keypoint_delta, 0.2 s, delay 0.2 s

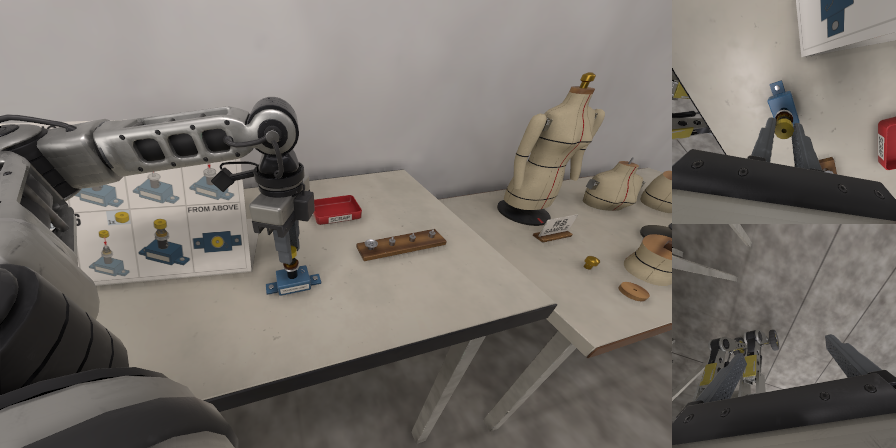R 445 249 -101, 0 100 0, 79 0 -61, 110. L -81 307 350, -1 100 0, 26 0 97, 24. Base. Head 38 36. Camera 396, 0 58 81, 100 0 0

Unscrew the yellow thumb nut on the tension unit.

R500500500 L500500500501500515498500485 B500500500 E499500
